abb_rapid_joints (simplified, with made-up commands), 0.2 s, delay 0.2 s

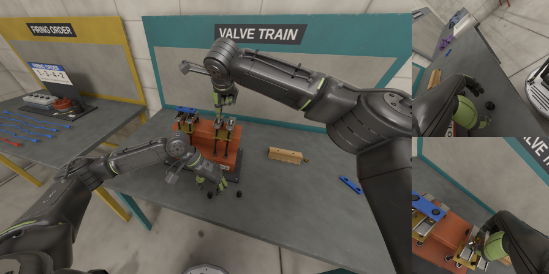R joints 106 3 -83 72 67 -92 73, 559 60 275, 0 0 -100, 100 -9 0, 5, tips 16 33 124, 16 61 126, 7 45 62, -10 43 56, -22 42 51. L joints 58 41 -63 117 86 -71 -25, 370 57 59, 0 1 -100, 2 100 1, 47, tips 15 -16 125, 23 -78 126, 7 -78 125, -10 -40 66, -22 -39 59. Torso joints 415. Base. Camera 107 19 534, 75 15 -64, 20 -98 0
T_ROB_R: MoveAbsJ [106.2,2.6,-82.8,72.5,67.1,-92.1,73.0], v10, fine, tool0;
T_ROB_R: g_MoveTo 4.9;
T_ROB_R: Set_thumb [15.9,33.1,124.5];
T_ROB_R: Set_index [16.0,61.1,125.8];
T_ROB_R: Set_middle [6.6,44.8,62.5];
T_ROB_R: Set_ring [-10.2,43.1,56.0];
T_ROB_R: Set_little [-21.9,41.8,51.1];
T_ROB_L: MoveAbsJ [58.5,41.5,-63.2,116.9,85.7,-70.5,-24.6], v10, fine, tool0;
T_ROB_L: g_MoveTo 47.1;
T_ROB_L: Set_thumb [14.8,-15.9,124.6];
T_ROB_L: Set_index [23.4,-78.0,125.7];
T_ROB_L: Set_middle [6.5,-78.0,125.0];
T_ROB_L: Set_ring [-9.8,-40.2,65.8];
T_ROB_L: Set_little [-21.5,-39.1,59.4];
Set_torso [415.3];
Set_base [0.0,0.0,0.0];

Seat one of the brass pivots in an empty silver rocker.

T_ROB_R: MoveAbsJ [105.3,2.8,-82.9,72.6,67.0,-91.7,73.1], v40, fine, tool0;
T_ROB_R: g_MoveTo 0.0;
T_ROB_R: Set_thumb [17.0,45.2,120.6];
T_ROB_R: Set_index [17.6,49.2,122.1];
T_ROB_R: Set_middle [6.6,44.9,62.4];
T_ROB_R: Set_ring [-10.4,43.4,55.7];
T_ROB_R: Set_little [-21.2,40.9,51.0];
T_ROB_L: g_MoveTo 46.6;
T_ROB_L: Set_thumb [14.7,-15.4,124.6];
T_ROB_L: Set_middle [6.5,-77.5,125.5];
T_ROB_L: Set_ring [-9.9,-40.3,65.8];
T_ROB_L: Set_little [-21.2,-39.1,60.1];
Set_base [0.0,0.1,0.0];
